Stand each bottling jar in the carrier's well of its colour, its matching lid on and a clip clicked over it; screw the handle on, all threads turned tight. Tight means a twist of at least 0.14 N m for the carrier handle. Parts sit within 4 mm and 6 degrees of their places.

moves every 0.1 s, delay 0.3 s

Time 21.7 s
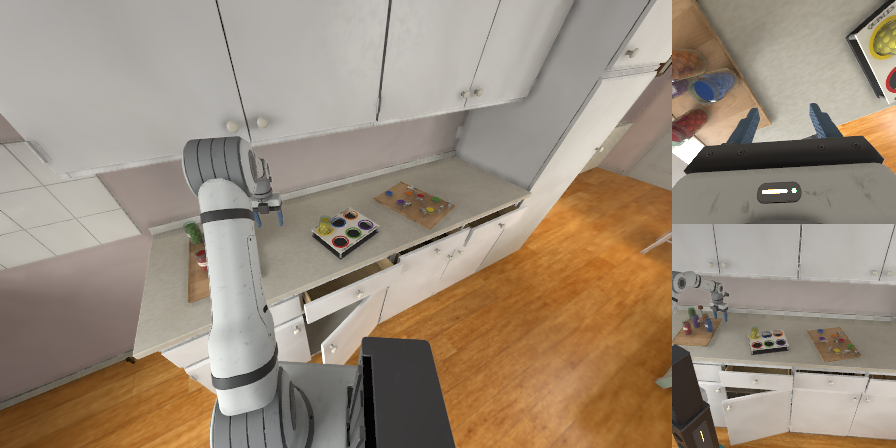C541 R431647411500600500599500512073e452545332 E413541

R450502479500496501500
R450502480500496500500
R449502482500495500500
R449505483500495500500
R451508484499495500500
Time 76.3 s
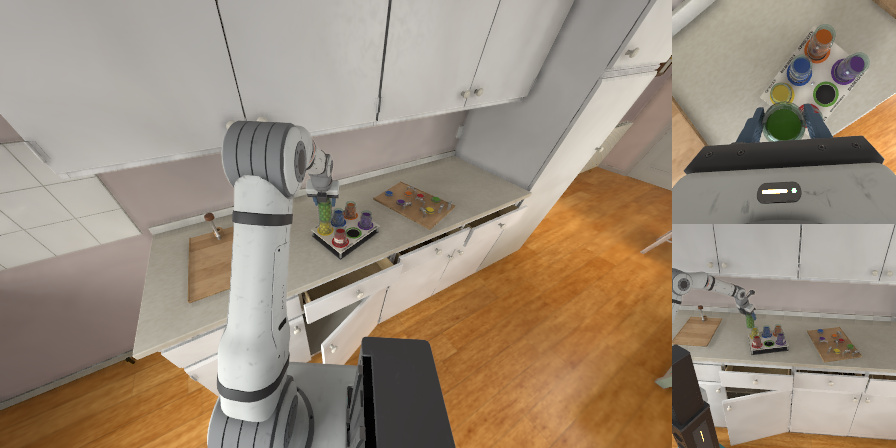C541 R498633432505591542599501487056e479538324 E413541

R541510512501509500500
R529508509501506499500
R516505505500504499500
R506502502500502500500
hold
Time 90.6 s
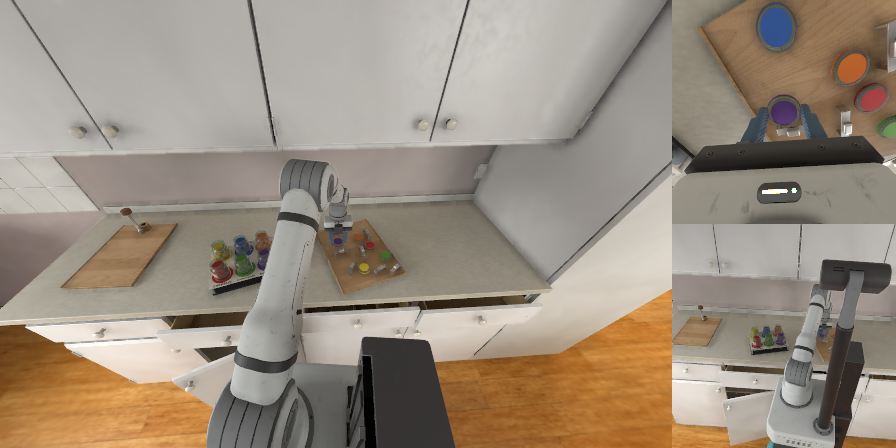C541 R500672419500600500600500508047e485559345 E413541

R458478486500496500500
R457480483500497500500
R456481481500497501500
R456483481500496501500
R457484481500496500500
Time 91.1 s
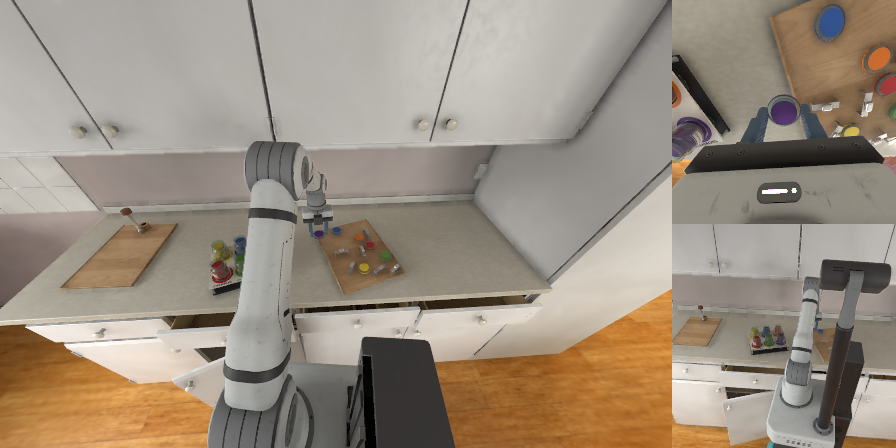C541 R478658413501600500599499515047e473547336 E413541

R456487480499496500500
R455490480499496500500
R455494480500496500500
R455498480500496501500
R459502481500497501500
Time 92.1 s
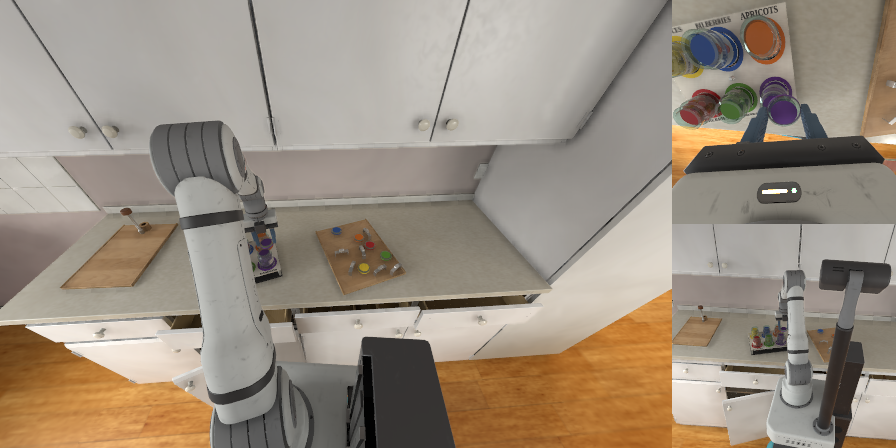C541 R434652393501600500596499528047e454537322 E413541

hold
R500504497
R500508496
R500510497
R500511499
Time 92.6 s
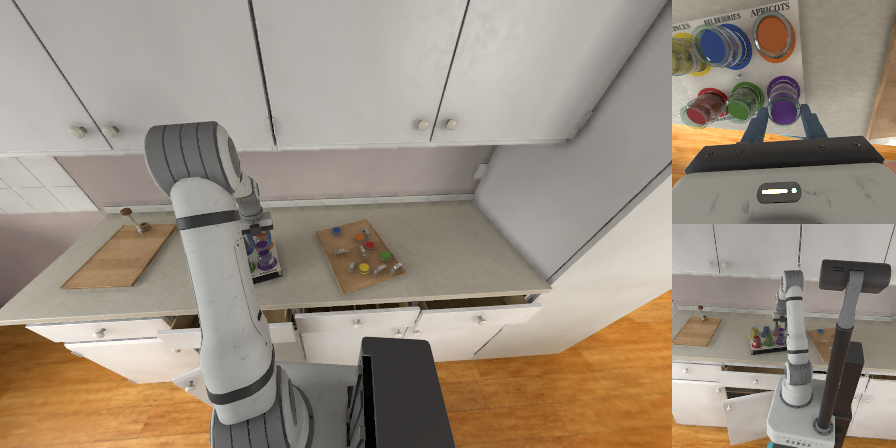C541 R432654391500600500596500528047e453537322 E413541

R500510500
R500508500
hold
hold
hold
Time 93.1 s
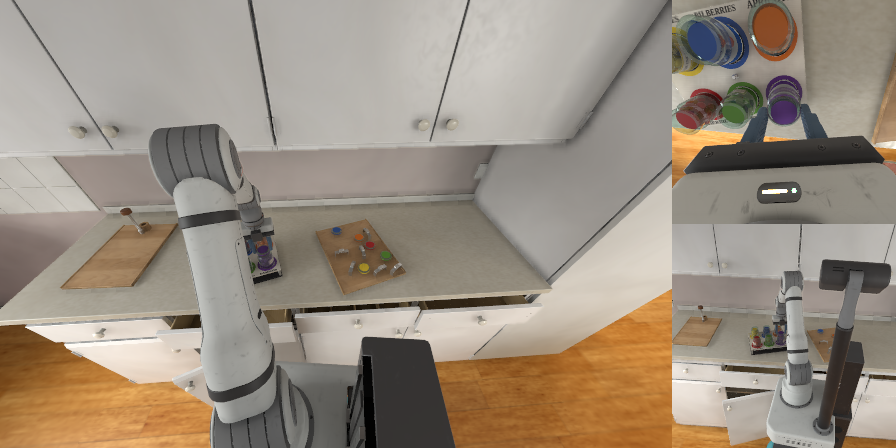C541 R432659391500600500596500528047e452539324 E413541

R500502500500500500516
hold
hold
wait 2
R500499499
hold
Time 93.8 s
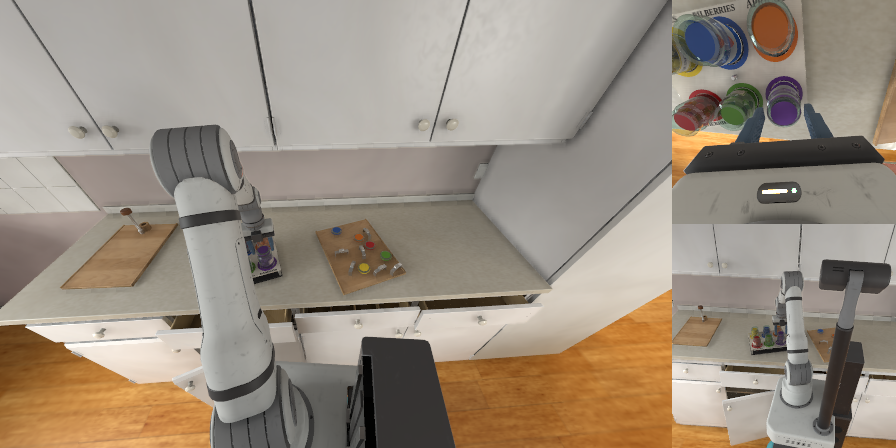C541 R432659391500600500596500528063e452539324 E413541

hold
R500492500
R501483500
R504474502
R509470506
R521475515500501500500
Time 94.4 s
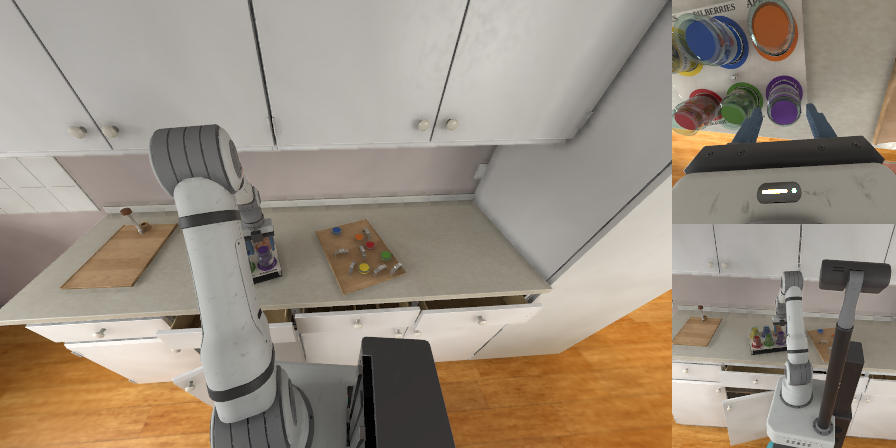C541 R432655391500600500596500528063e453537322 E413541

R533486522499502500500
R540499527499502500500
R542509529500502499500
R541516528500502499500
R540520528
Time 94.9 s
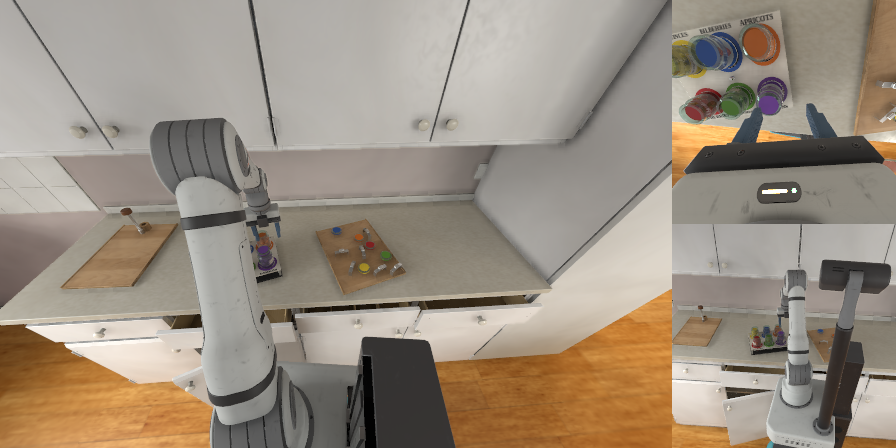C541 R445646400499600499597501526063e459537323 E413541

R539522528501502500500
R538522528501502500500
R538522528500502500500
R538522529
R537522530501502499500
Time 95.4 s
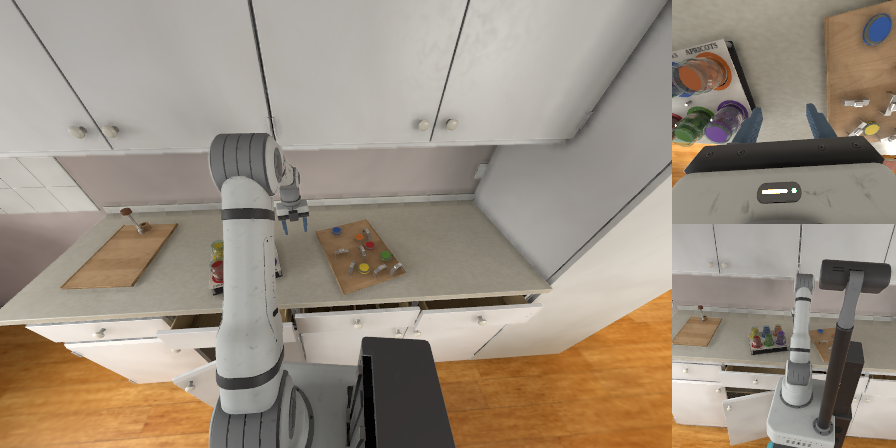C541 R465655414500600500597500523063e468548337 E413541

R537521531501502499500
R536520532501502500500
R535519533
R532517531500501500500
R528515527500502499500
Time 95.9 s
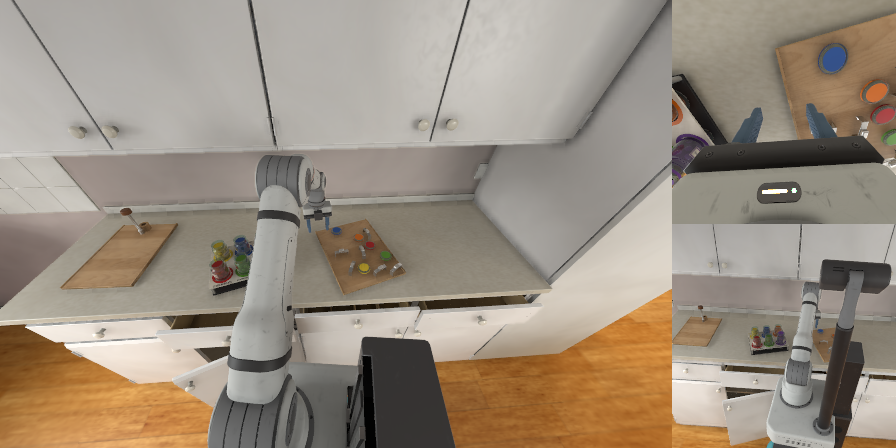C541 R485667430500600500598500520063e479565351 E413541

R520511520
R512506512
R505502506501500500500
hold
R500500500
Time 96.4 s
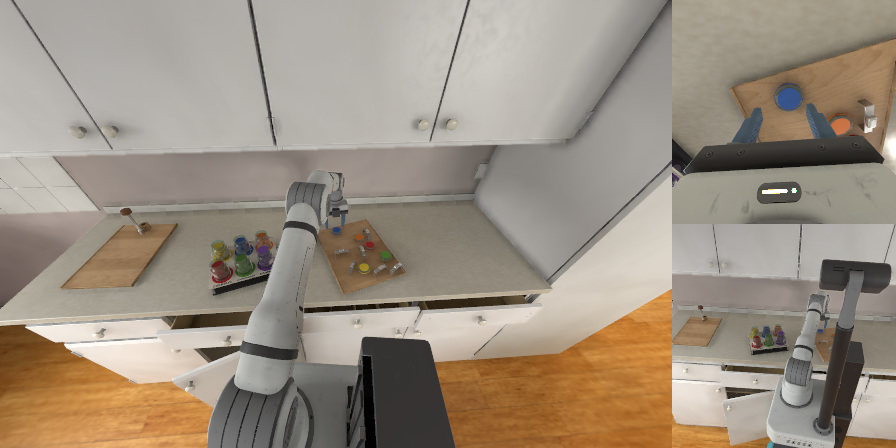C541 R500675445500600499598500517063e486584359 E413541

hold
R500501500
R499508500
R499515499
R499517499
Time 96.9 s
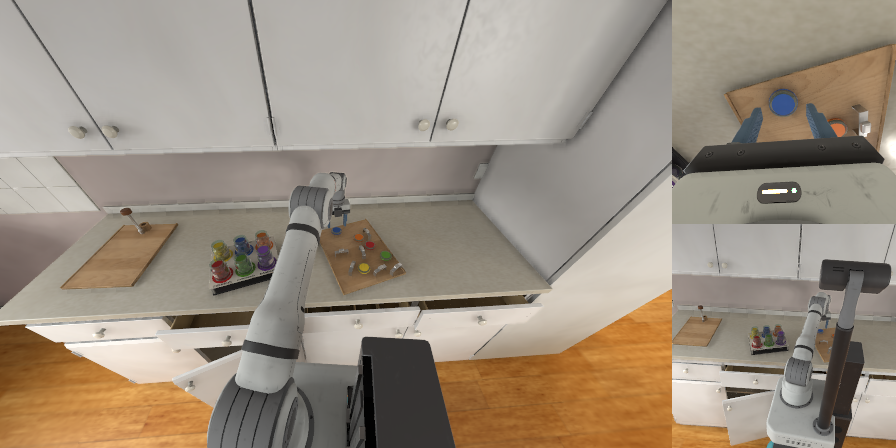C541 R501675445500600500598500517063e486584359 E413541

R499514500
R499508500
R500503500
hold
R500500500500500500476
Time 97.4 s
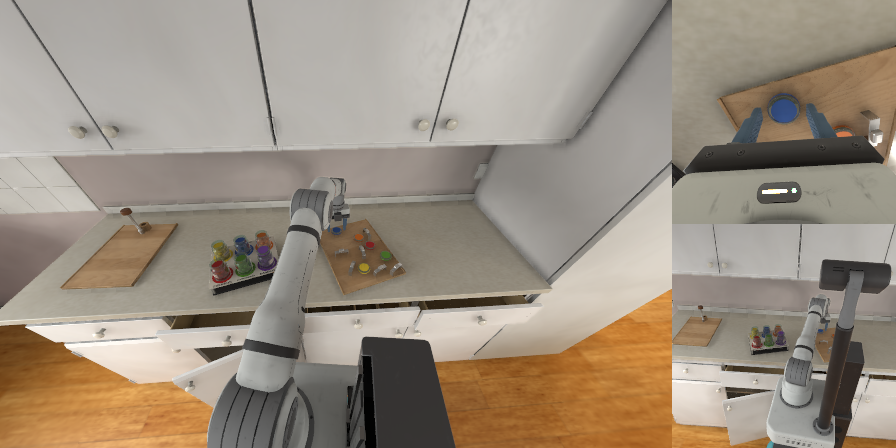C541 R500682445500600500598500517063e486588360 E413541

hold
hold
R500499499
hold
R500499500
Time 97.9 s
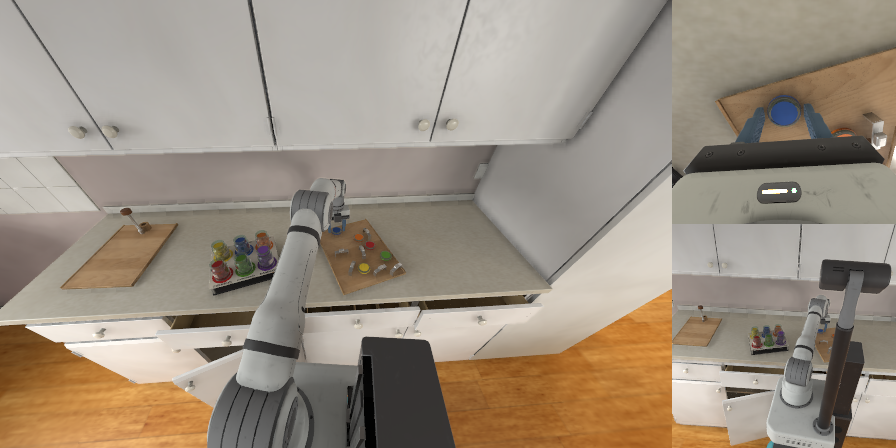C541 R500683445500600500598500517048e486588360 E413541

hold
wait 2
R500492500
R499483499
R492474494500499500500
R483469487500497500500
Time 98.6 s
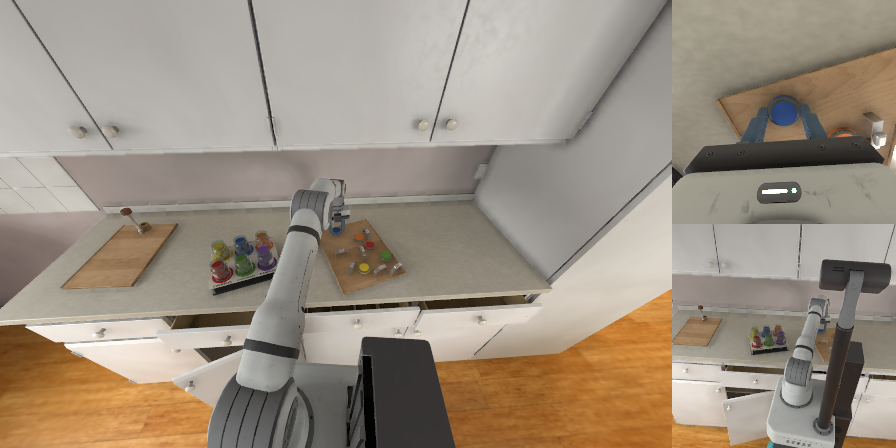C541 R500681445500600500598500517047e486587360 E413541

R472471480500496500500
R464478474500496500500
R459484471499497500500
R459487470499497500500
R458489470499497500500
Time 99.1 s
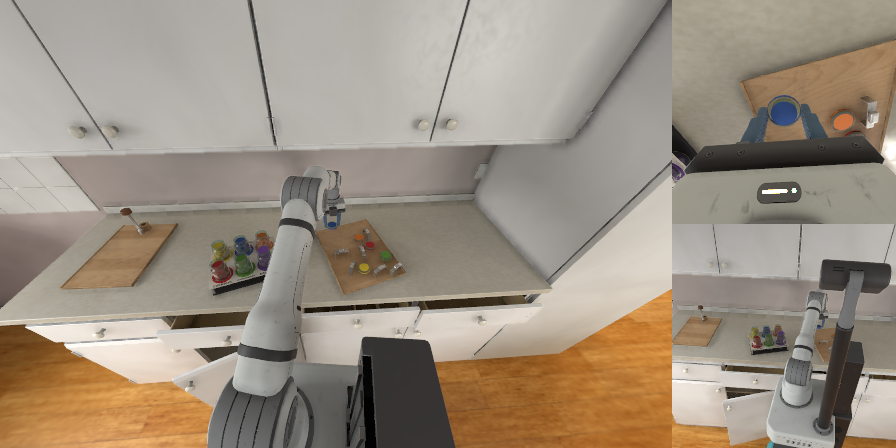C541 R491669438500600501598500522047e479569353 E413541

R457489472500496501500
R456487474500496501500
R456485476499497500500
R455483478499497500500
R455482481500497500500
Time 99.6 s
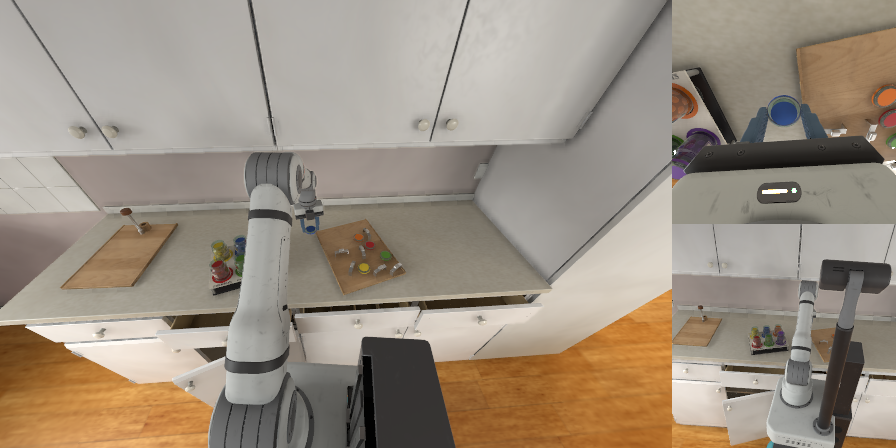C541 R468662422500600500596500528047e468553342 E413541

R454481484500497500500
R453483487500497500500
R451487490500496501500
R449491492499496501500
R448495494499497500500
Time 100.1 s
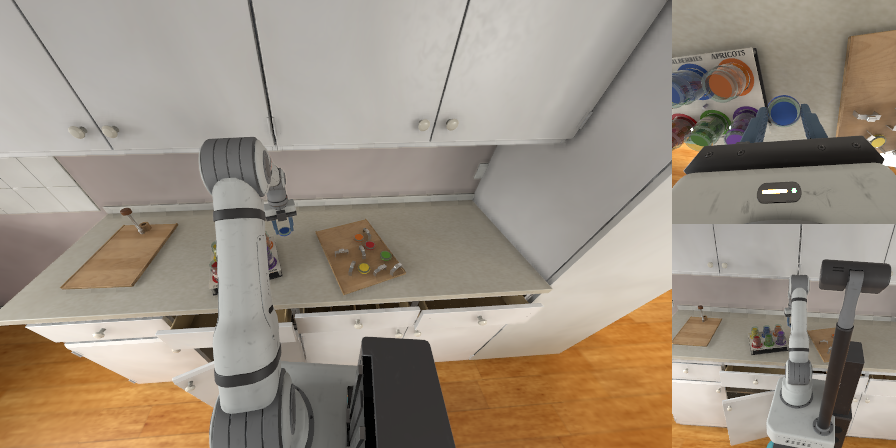C541 R443652412501600500594499533047e456545333 E413541

R449499496500497500500
R452502496500497500500
R458502498500497501500
R470502499
R483502500500499500500
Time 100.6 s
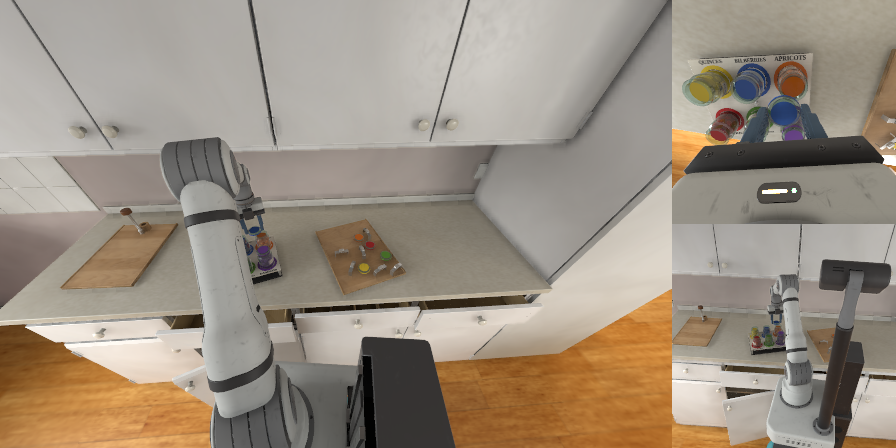C541 R413650407501600499592500540047e444547332 E413541

R492500500
R498500500
hold
hold
hold
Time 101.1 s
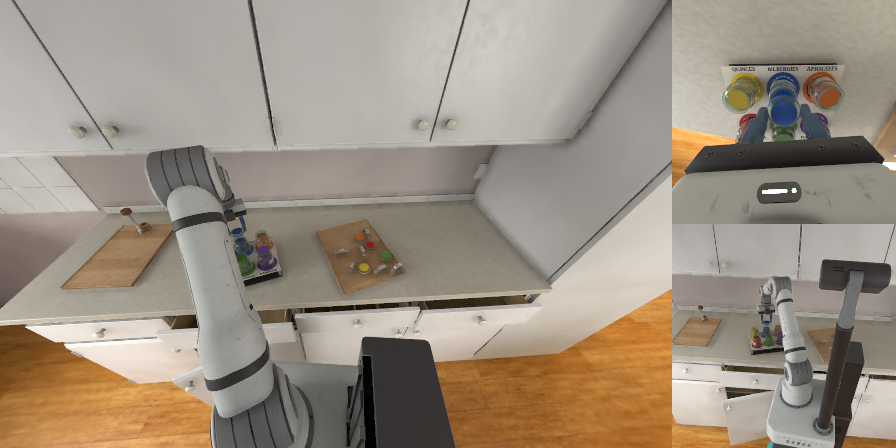C541 R404650407500600499591500542047e439550332 E413541

hold
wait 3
R500506500
R500512500
R500515500
R500514500
